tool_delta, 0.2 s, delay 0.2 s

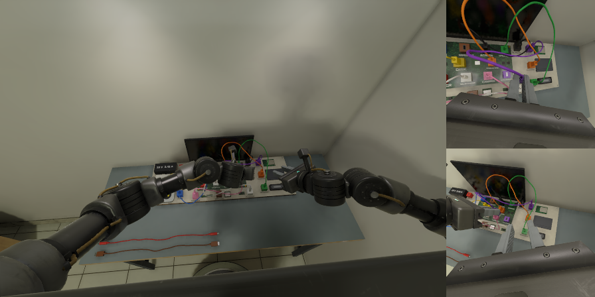R 211 579 347, -30 69 66, 87 -8 48, 29. L 88 664 398, 31 79 53, 95 -23 -22, 8. Base. Head -5 52. Camera 827, 0 79 62, 100 0 0

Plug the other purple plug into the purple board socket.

R493522513507482505500 L477481560538505489492 B500500500
